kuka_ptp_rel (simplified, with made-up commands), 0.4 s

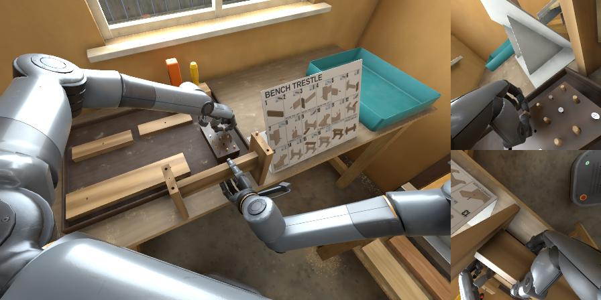R joints 65 36 -113 115 -16 -54 -75, 442 100 945, 74 67 -1, 0 -1 -100, 63, tips 17 5 124, 27 85 125, 6 85 124, -16 85 121. L joints 72 56 -98 83 101 -20 -15, 648 184 889, 1 0 -100, -67 75 -1, 0, tips 17 -36 107, 25 -54 109, 6 -45 63, -13 -42 56. Torso joints 752. Base. Camera 120 21 1498, 57 17 -80, 29 -96 0

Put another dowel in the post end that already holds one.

R: GRIP(48.4)
L: PTP_REL {A1 4.14, A2 2.79, A3 -2.02, A4 3.66, A5 1.08, A6 -0.77, A7 1.67}
